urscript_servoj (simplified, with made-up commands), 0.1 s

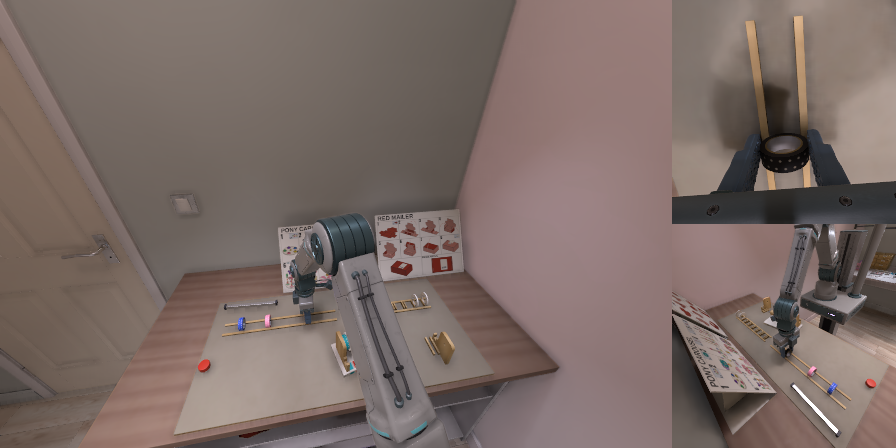R joints -12 42 4 99 -4 39 -71, 573 137 36, 0 0 -100, -100 2 0, 43. Torso joints 543. Base. Camera 13 134 739, 85 -16 -50, -18 -98 0
servoj([-0.2164, 0.7371, 0.0617, 1.7315, -0.0698, 0.6793, -1.2327])
rq_move(156)
set_torso([0.543])
set_base([0.000, 0.000, 0.0000])

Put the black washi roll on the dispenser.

servoj([-0.1918, 0.6565, 0.0729, 1.7443, -0.0687, 0.7465, -1.2535])
rq_move(162)
